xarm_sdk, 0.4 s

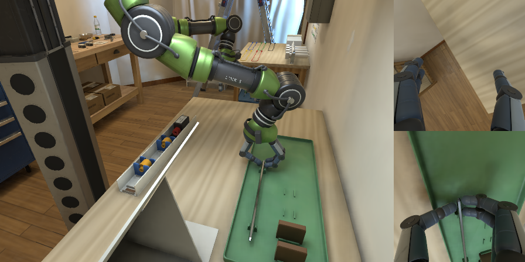R 552 -265 13, 18 -8 -98, 89 -40 19, 8, tips 0 -13 130, 12 12 130, -12 12 130. L 562 232 104, 29 -9 -95, -84 -49 -21, 126, tips 0 75 145, 12 -74 147, -12 -74 147. Base. Camera 324 -798 454, 6 86 -50, 100 -8 -2
right.set_servo_cartesian([552.3, -264.9, 13.1, 168.9, 0.0, 65.8])
right.set_gripper_position(54)
right.move_thumb(0.0, -13.0, 129.6)
right.move_index(11.5, 12.1, 130.5)
right.move_middle(-11.5, 12.0, 130.4)
left.set_servo_cartesian([562.4, 231.9, 104.1, -167.3, -12.7, -62.6])
left.set_gripper_position(850)
left.move_thumb(0.0, 75.2, 145.4)
left.move_index(11.5, -74.1, 146.5)
left.move_middle(-11.5, -74.1, 146.5)
base.move(0.0, 0.0, 0.0)

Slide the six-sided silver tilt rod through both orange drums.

right.set_servo_cartesian([552.2, -264.9, 13.1, 168.9, 0.0, 65.8])
right.set_gripper_position(0)
right.move_thumb(0.0, -3.0, 124.2)
right.move_index(11.5, 4.4, 127.0)
right.move_middle(-11.5, 4.5, 127.0)
left.set_servo_cartesian([562.4, 231.9, 104.2, -167.2, -12.7, -62.6])
